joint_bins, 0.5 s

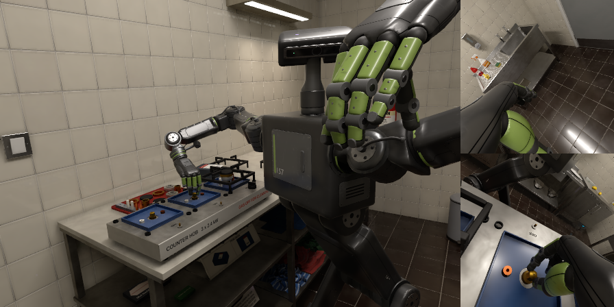R joints 67 107 -80 107 131 -85 -107, 223 -446 959, 0 2 -100, -17 99 2, 0, tips 6 39 124, 26 56 126, 7 45 72, -10 41 63, -22 40 57. L joints 27 115 16 100 115 -90 16, 324 427 1302, 0 0 -100, -100 0 0, 96, tips 15 12 123, 21 -106 124, 4 -106 125, -13 -107 122, -28 -104 102. Torso joints 430. Base. Camera 598 635 1350, -44 -87 -21, -88 46 -6

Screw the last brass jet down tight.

128 128 128 128 128 128 128 0 132 127 127 124 129 128 128 128 128 128 128 128 128 128 128 128 128 128 128 128 128 128 255 128 128 128 128 128 128 128 128 128 128 128 128 128 128 128 128 128 128 128
